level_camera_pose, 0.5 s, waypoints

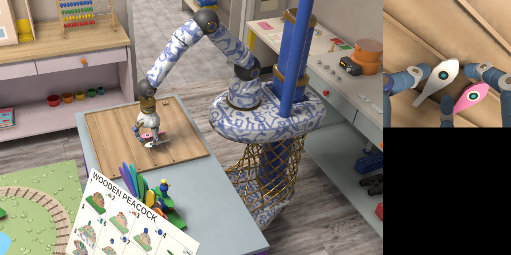R -150 1097 1304, 0 100 0, -51 0 86, 48, tips 0 -32 147, 27 16 147, -28 16 147. Base. Camera 1140, 1 62 78, 100 -2 0
R462774576500600500449500586048t500500500i500500500m500500500 B500500500

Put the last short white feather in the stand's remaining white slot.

R463780576500600500449500586048t500501500
